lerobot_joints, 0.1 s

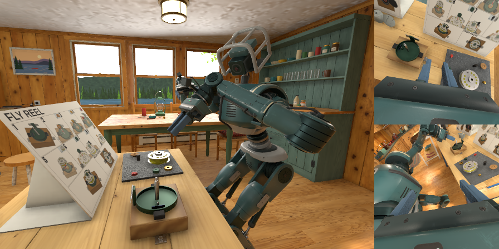R joints 44 44 6 128 -54 93 2, 290 -157 287, -4 90 -43, 97 -7 -23, 110. L joints 61 71 -39 132 -121 92 58, 461 315 184, 70 10 -71, 15 -99 0, 27. Torso joints 274. Base. Camera 547 861 305, -23 -96 -18, -97 23 1
{"right_j1.pos": 44.2, "right_j2.pos": 43.9, "right_j3.pos": 5.7, "right_j4.pos": 128.4, "right_j5.pos": -54.2, "right_j6.pos": 93.1, "right_j7.pos": 1.8, "right_grip.pos": 100, "left_j1.pos": 61.4, "left_j2.pos": 70.8, "left_j3.pos": -38.9, "left_j4.pos": 131.8, "left_j5.pos": -121.1, "left_j6.pos": 92.1, "left_j7.pos": 57.7, "left_grip.pos": 25, "t1.pos": 274.1, "forward.pos": 0.0, "left.pos": 0.0, "turn_left.pos": 0.0}

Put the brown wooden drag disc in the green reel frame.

{"right_j1.pos": 44.1, "right_j2.pos": 43.9, "right_j3.pos": 5.7, "right_j4.pos": 128.4, "right_j5.pos": -54.2, "right_j6.pos": 93.1, "right_j7.pos": 1.7, "right_grip.pos": 100, "left_j1.pos": 63.3, "left_j2.pos": 59.9, "left_j3.pos": -44.4, "left_j4.pos": 130.6, "left_j5.pos": -130.1, "left_j6.pos": 99.1, "left_j7.pos": 62.9, "left_grip.pos": 48, "t1.pos": 274.1, "forward.pos": 0.2, "left.pos": 0.0, "turn_left.pos": 0.0}
